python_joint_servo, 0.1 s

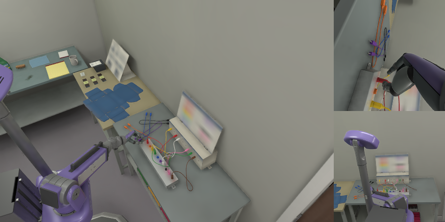R joints -53 66 5 -90 -33 38, 518 397 78, 80 -32 -51, 43 90 11, 8, tips 15 29 122, 15 67 123, 6 36 86, -9 31 78, -18 32 70. Torso joints 697. Base. Camera 400 -661 1392, 21 68 -70, 95 -32 -3
arm.servo_j([-0.925, 1.158, 0.005, -1.562, -0.575, 0.668])
arm.gripper.move(0.008)
arm.move_thumb(0.015, 0.029, 0.122)
arm.move_index(0.015, 0.067, 0.123)
arm.move_middle(0.006, 0.036, 0.086)
arm.move_ring(-0.009, 0.031, 0.078)
arm.move_little(-0.018, 0.032, 0.070)
torso.move(0.697)
base.move(0.000, 0.000, 0.000)

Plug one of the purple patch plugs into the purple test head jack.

arm.servo_j([-0.928, 1.143, 0.003, -1.646, -0.574, 0.784])
arm.move_thumb(0.014, 0.028, 0.122)
arm.move_ring(-0.009, 0.031, 0.077)
arm.move_little(-0.018, 0.032, 0.071)
